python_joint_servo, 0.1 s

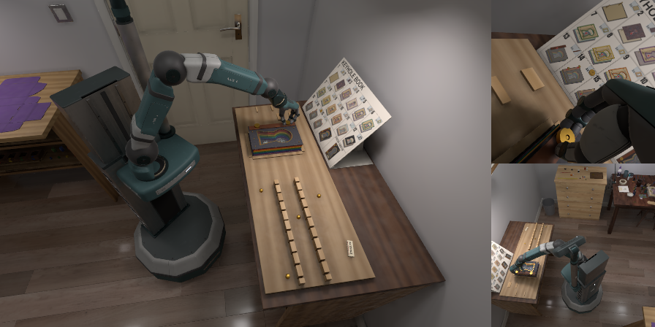R joints -59 26 95 23 -5, 365 539 86, 5 -2 -100, 45 89 1, 16, tips 13 30 124, 24 59 125, 7 61 125. Torso joints 486. Base. Camera 755 -225 811, -41 48 -77, 78 63 -2
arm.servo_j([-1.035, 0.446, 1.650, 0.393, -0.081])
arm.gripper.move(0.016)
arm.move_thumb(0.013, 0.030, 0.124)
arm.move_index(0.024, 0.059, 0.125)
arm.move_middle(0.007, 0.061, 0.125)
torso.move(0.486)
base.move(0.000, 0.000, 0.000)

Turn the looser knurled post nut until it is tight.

arm.servo_j([-1.030, 0.447, 1.654, 0.386, 0.008])
arm.gripper.move(0.001)
arm.move_thumb(0.017, 0.052, 0.117)
arm.move_index(0.022, 0.050, 0.122)
arm.move_middle(0.006, 0.051, 0.121)
